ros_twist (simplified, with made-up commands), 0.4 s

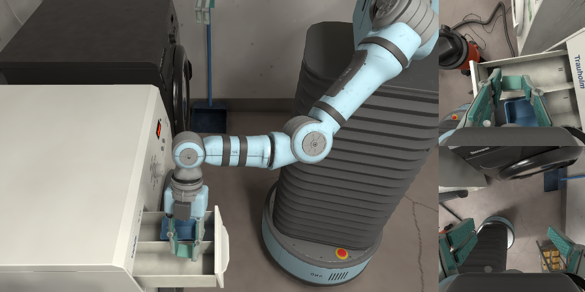R 553 -212 242, 0 0 -100, 0 -100 0, 120. L 403 577 89, -4 41 -91, 100 8 0, 37. Camera 246 922 785, 16 -68 -71, -97 -23 0

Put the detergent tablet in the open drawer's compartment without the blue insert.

right_twist: {linear: {x: 0.000, y: 0.000, z: 0.000}, angular: {x: 0.00, y: 0.00, z: 0.00}}
right_gripper: {position: 0.120}
left_twist: {linear: {x: -0.005, y: 0.014, z: -0.102}, angular: {x: 0.03, y: -0.01, z: 0.01}}
left_gripper: {position: 0.032}
